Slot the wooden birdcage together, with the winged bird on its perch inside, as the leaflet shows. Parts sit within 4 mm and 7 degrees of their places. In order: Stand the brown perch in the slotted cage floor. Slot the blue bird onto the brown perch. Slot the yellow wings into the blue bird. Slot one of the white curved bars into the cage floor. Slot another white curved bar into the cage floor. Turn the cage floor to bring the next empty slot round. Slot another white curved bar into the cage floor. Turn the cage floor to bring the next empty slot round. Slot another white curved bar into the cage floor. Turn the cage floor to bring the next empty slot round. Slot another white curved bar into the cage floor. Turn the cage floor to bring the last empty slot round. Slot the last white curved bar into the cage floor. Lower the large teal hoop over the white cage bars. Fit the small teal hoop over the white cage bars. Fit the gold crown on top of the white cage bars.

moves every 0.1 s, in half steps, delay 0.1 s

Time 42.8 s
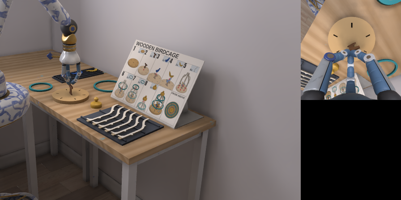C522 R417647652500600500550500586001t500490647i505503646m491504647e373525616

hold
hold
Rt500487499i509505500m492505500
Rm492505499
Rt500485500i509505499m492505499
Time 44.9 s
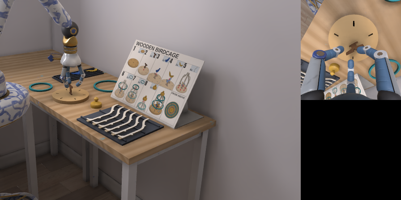C522 R418650651500600501550499586039t500472647i522513645m476514647e375526617

R497518503i507504504
Ri510506505
R498518501i513509505
Ri516510505
Ri519512505
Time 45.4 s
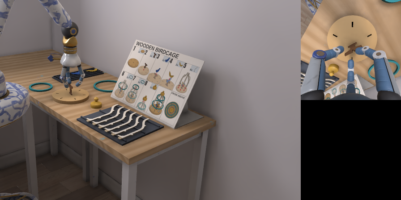C522 R418650651500600501550499586036t500472647i519511644m476514647e376526617

Ri519512505
R498514501i518512505
R499508498i516511505
R502500495i513509505
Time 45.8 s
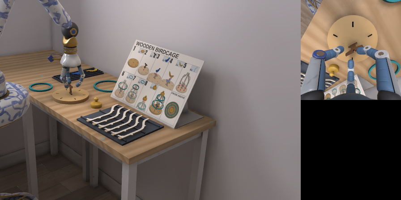C522 R418650651500600501550499586039t500472647i522513643m476514647e376526617

R502494495i510506504
R500492496i503501504
R492494497497492499500i495495503
R486498497500484500500i493494501
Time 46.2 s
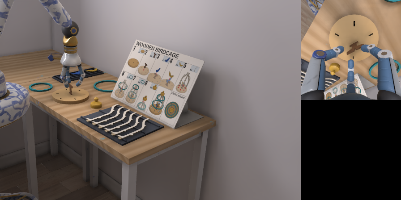C522 R418649650500600500550500586047t500472647i532520647m476514647e375526616

R484508498500484500500i492494498
R489516500500490500500i493495496
R494518500i497499498
R497516499i501501500
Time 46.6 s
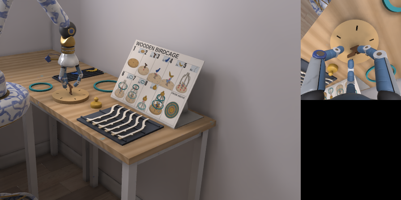C522 R415650650500600500542500591039t500471647i523513647m476514647e374526616

R500512500500504500500
R501508502500510500500
R498504501500520500500i501501500
R496502501500528500500
